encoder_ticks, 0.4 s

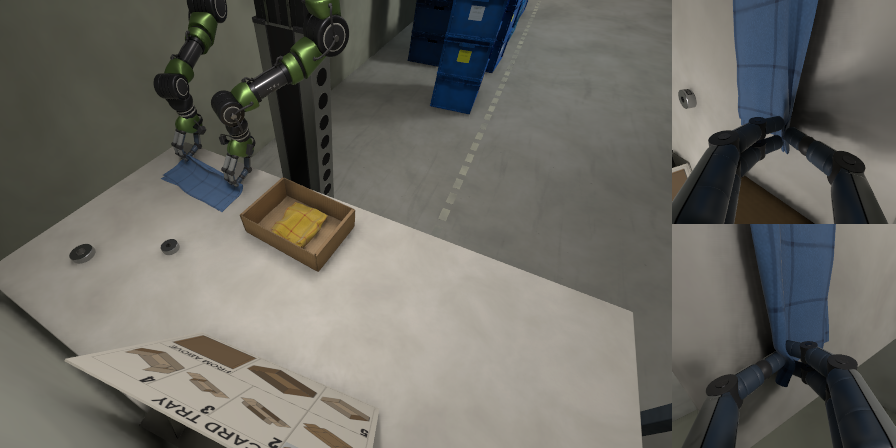R joints -21 -17 91 3 -83 20, 358 -133 35, 50 0 -86, 86 1 50, 0, tips 0 -7 143, 12 7 145, -12 7 145. L joints -25 -16 90 4 -83 25, 357 114 34, 50 0 -87, -87 -1 -50, 0, tips 0 9 143, 12 -8 145, -12 -8 145. Torso joints 824. Base. Camera 798 816 693, -54 -38 -76, -56 83 -2
1806,1852,3080,2087,1107,2279,0,0,-7,143,12,7,145,-12,7,145,1759,1864,3070,2098,1108,2330,0,0,9,143,12,-8,145,-12,-8,145,824,0,0,2048

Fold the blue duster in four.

1793,1837,3074,2089,1128,2289,0,0,0,140,12,0,142,-12,1,143,1745,1849,3064,2101,1130,2342,1,0,3,140,12,-2,143,-12,-3,143,824,0,0,2048
